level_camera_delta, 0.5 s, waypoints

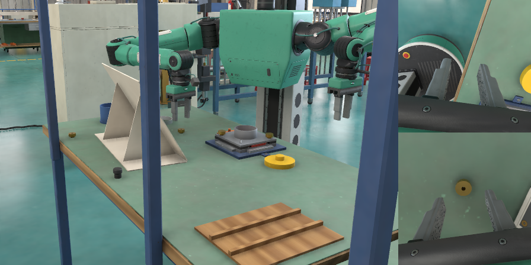R -65 416 1649, 0 100 0, -69 0 -72, 52. L 452 343 1386, -1 100 2, -79 0 -61, 35. Base. Camera 1262, 0 28 96, 100 -1 0

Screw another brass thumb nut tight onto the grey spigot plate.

R501551503499500500500 L500500500500500500500 B500500500
